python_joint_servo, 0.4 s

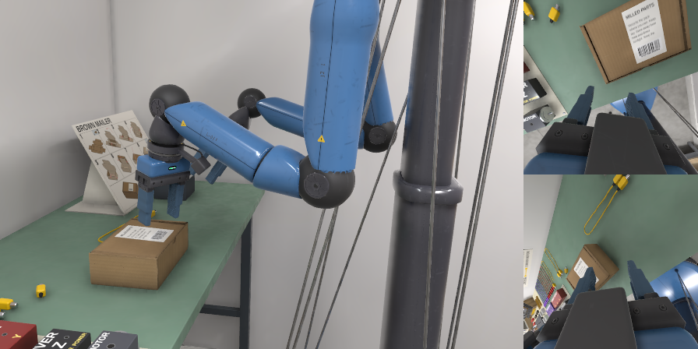R joints 1 -24 131 11 -74 40, 404 -181 175, 54 18 -82, -51 -71 -49, 60. L joints -15 -5 120 2 -106 -16, 408 118 164, 14 -8 -99, -53 -85 -1, 60. Torso joints 824. Base. Camera 73 984 478, 14 -96 -24, -99 -15 3
right.servo_j([0.024, -0.411, 2.282, 0.197, -1.298, 0.694])
right.gripper.move(0.060)
left.servo_j([-0.267, -0.094, 2.102, 0.037, -1.848, -0.285])
left.gripper.move(0.060)
torso.move(0.824)
base.move(0.000, 0.000, 0.000)

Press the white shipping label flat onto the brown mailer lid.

right.servo_j([0.024, -0.410, 2.280, 0.196, -1.298, 0.694])
left.servo_j([-0.130, -0.183, 2.239, 0.057, -1.855, -0.275])
